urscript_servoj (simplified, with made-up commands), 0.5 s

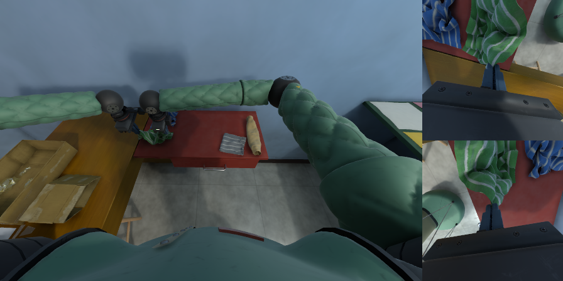R joints 79 7 -93 105 68 -88 8, 614 233 904, 17 2 -98, 99 -1 17, 2. L joints 99 73 -115 127 74 -68 -34, 615 379 904, 17 -3 -99, -99 2 -17, 3. Torso joints 688. Base. Head 0 52. Camera 138 7 1440, 61 0 -79, 0 -100 0
right: servoj([1.3830, 0.1309, -1.6222, 1.8312, 1.1879, -1.5418, 0.1474])
right: rq_move(251)
left: servoj([1.7205, 1.2742, -2.0087, 2.2142, 1.2870, -1.1887, -0.5970])
left: rq_move(249)
set_torso([0.688])
set_base([0.000, 0.000, 0.0000])
set_head([-0.0011, 0.9000])

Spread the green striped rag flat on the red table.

right: servoj([1.4526, 0.2036, -1.5390, 1.8928, 1.2618, -1.5896, 0.1153])
right: rq_move(255)
left: servoj([1.8244, 1.2561, -1.9550, 2.2171, 1.4131, -1.2587, -0.6098])
left: rq_move(255)
set_torso([0.681])
set_base([0.000, 0.000, 0.0002])
set_head([0.0011, 0.8990])
